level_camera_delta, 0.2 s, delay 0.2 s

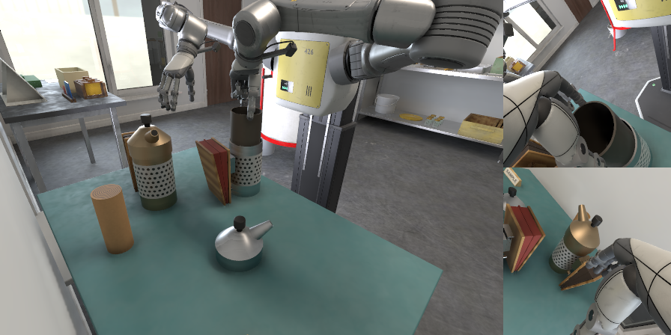R -213 218 840, 0 100 0, -40 0 -92, 103, tips 9 -8 133, 25 111 135, 6 111 135, -11 111 131. L -5 201 716, 1 100 0, 28 0 -96, 56, tips 11 -2 134, 17 -100 136, 7 -48 68, -11 -46 60. Camera 461, 2 47 88, 100 -4 0

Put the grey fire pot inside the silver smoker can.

R500500500500500500499t500501500i500500501m500500500r500500500 L501553500500500500485t500476499i502522500m500500500r500500500
